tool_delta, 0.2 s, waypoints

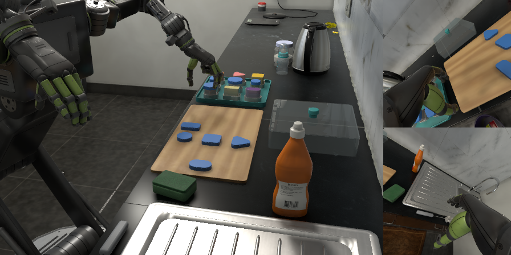R -247 311 737, 0 100 0, 87 0 -50, 96, tips 15 -12 123, 21 106 124, 4 106 125, -13 107 122, -28 104 102. L 33 502 1405, 1 100 1, -97 0 23, 69, tips 15 -5 124, 24 -88 125, 6 -89 125, -10 -40 66, -21 -39 59. Base. Camera 602, -1 43 90, 100 1 0

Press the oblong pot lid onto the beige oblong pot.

R500500500t500500500 L558501501499500501501t500500500i500500500m500500500r500500499l501500500 B500500500
